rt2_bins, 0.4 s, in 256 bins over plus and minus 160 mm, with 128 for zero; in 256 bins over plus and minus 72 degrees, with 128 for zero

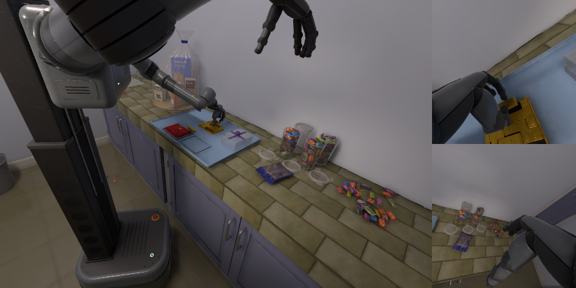R 567 -205 1292, 1 0 -100, 100 0 1, 96, tips 17 -11 123, 29 104 124, 6 105 125, -18 105 121. L 553 367 797, -2 1 -100, -72 -69 1, 4, tips 17 -30 108, 25 -57 109, 6 -45 63, -14 -43 57. Base. Camera 304 -714 1345, 19 82 -54, 98 -17 8

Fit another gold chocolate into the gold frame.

0 128 128 128 128 128 128 0 128 128 128 128 128 128 128 128 128 128 128 128 128 127 121 128 128 128 255 128 128 128 128 128 128 128 128 128 128 128 128 128 128 128
